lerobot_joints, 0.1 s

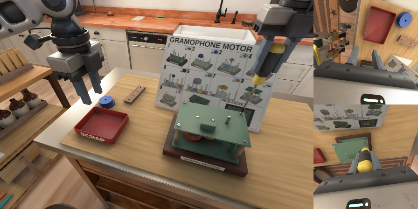R joints 112 23 -93 70 -73 102 -138, 512 -122 294, 0 0 -100, 11 -99 0, 29. L joints 101 69 -81 119 103 -104 -37, 360 284 223, 0 0 -100, 100 2 0, 38. Torso joints 484. Base. Head 18 41. Camera 120 27 456, 72 24 -66, 31 -95 0
{"right_j1.pos": 112.3, "right_j2.pos": 22.7, "right_j3.pos": -92.7, "right_j4.pos": 69.7, "right_j5.pos": -72.7, "right_j6.pos": 102.5, "right_j7.pos": -138.0, "right_grip.pos": 26, "left_j1.pos": 101.0, "left_j2.pos": 68.6, "left_j3.pos": -81.3, "left_j4.pos": 118.8, "left_j5.pos": 103.0, "left_j6.pos": -104.3, "left_j7.pos": -36.9, "left_grip.pos": 35, "t1.pos": 484.2, "forward.pos": 0.0, "left.pos": 0.0, "turn_left.pos": 0.0, "pan.pos": 18.2, "tilt.pos": 41.0}

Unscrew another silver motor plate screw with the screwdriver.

{"right_j1.pos": 113.3, "right_j2.pos": 23.0, "right_j3.pos": -94.3, "right_j4.pos": 70.0, "right_j5.pos": -71.6, "right_j6.pos": 101.7, "right_j7.pos": -110.3, "right_grip.pos": 17, "left_j1.pos": 101.0, "left_j2.pos": 68.7, "left_j3.pos": -81.3, "left_j4.pos": 118.8, "left_j5.pos": 103.0, "left_j6.pos": -104.3, "left_j7.pos": -36.8, "left_grip.pos": 35, "t1.pos": 484.3, "forward.pos": 0.0, "left.pos": 0.0, "turn_left.pos": 0.0, "pan.pos": 18.2, "tilt.pos": 41.0}
